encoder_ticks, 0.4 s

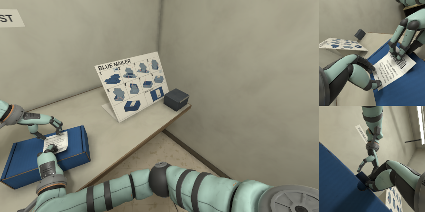R joints 59 -1 -69 80 98 102 -125, 540 135 87, 85 0 -53, 53 1 85, 0, tips 13 33 104, 17 41 105, 4 42 104. L joints 72 40 -39 63 120 -93 -24, 620 145 97, 0 0 -100, -18 98 0, 30, tips 13 -18 104, 17 -60 105, 3 -61 105. Torso joints 208. Base. Head -28 30. Camera 163 -41 521, 67 -41 -62, -46 -88 8
2719,2037,1262,2959,3165,3205,628,0,13,33,104,17,41,105,4,42,104,2870,2503,1605,2763,3412,986,1777,30,13,-18,104,17,-60,105,3,-61,105,208,0,0,2048,1729,2390

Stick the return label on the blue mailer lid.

2720,2037,1263,2957,3169,3203,630,0,16,45,99,17,34,102,4,39,103,2859,2482,1602,2749,3388,1010,1758,30,13,-18,104,17,-60,105,3,-61,105,208,0,0,2048,1729,2390
